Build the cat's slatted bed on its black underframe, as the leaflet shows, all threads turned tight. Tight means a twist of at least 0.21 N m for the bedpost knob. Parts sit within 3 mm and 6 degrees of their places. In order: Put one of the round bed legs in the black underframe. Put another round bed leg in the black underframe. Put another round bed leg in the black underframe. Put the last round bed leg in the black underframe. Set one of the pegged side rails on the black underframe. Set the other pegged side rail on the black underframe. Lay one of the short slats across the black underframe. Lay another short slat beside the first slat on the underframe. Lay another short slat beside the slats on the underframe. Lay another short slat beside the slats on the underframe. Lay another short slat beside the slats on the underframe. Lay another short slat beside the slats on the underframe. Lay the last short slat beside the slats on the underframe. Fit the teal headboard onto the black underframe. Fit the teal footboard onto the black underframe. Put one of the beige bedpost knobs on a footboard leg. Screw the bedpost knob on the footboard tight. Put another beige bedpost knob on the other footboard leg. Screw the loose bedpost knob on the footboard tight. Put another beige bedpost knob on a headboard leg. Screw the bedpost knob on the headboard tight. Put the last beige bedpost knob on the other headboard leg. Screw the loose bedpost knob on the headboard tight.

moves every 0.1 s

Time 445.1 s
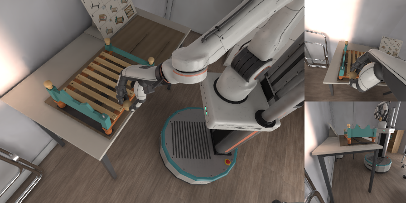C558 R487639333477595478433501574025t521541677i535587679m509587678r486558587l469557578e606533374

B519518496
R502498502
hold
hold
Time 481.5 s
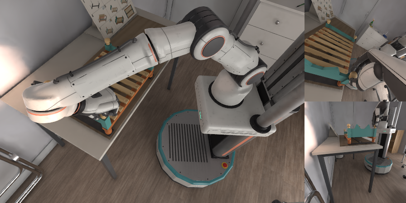C558 R463658334499600501572500570024t522543677i534588678m509589678r486558581l469558573e536569344

R502498501498505499500t500499500i500502500m500502500
R502499501499482500500t500499500i500502500m500503500
R502499500500463500500t500499500i500503500m500503500
R501499500500451500500t500496499i500505500m500504500r500500502l501500502
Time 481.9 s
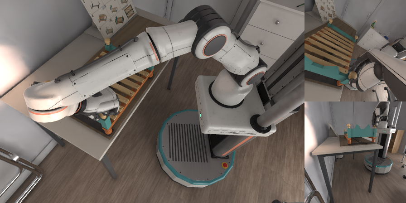C558 R463658334500600500557500582030t522541677i534590678m509592678r487557583l469558574e540566343

R500499501500446501500m500502500r499499503
R501499501500446501500t500498500i499502500r499501506l501497504
R501498500501447501500r499501506l501497505
R501498500501449501500t500501500r500500506
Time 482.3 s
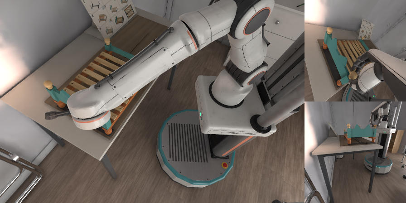C558 R463658334501600499482501598036t522538677i534594678m509595678r486557589l470555579e556550346

R501499500500448502500r500500503
R502499500500450502500t500503500i500499500m500498500r500500503l500501504
R503498500500451501500t500505500i500495500m500495500
R502498500500452501500m500495500
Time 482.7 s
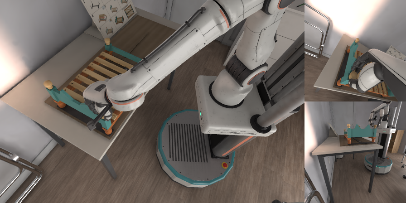C558 R463659333501600500420501560031t522541677i533592678m509592678r486557593l470555584e572540356

R502498501499459502500t499505500i500495500m500495500
R502498501499471502500t499500500i500495500m500500499
R501498501499490501500t500502499i500499499m500499499
R501499501499508501500t500507498i499498499m500496498r500500498l500500498
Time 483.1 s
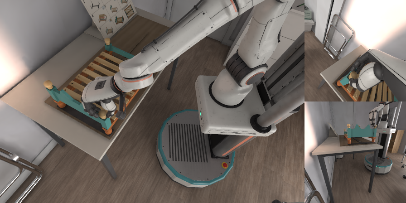C558 R463658333501600500402500521027t521542677i534588678m509591678r486557594l470556585e578537362

R501499500499526500500t501513496i499496498m500493498r500500496l501500496
R500499501500540500500t502513497i499495499r500500496
R500499501500547500500t502513497i499494499m499492498r500500496l501501496
R500499501501550500500r500500496l501501496
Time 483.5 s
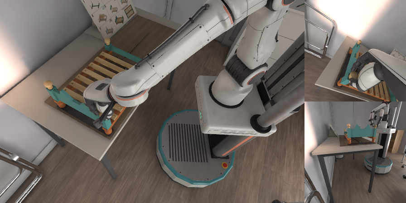C558 R463658333500600499426500567024t521544676i534588678m509590678r486557589l470556580e571541355

R500499501501550499500r500500496
R501499501500551498500i499495498m500494498r500501496l500501497
R501499501499552498500r500501496l500501497
R501499501500553498500
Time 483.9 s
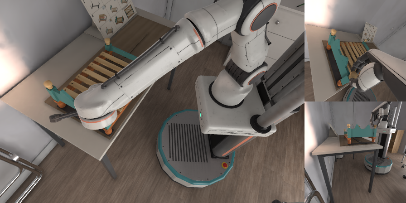C558 R463658334499600499492500600024t520544677i534588678m509589678r486558584l470558576e555552346

R501499501500555499500t504513496r499501497l500501497
R501500501499554499500
R501500502499548499500t504507499i499496499m500497499l500500499
R501500502499538498500t501500500i500499500m500499500r501500501l500499501
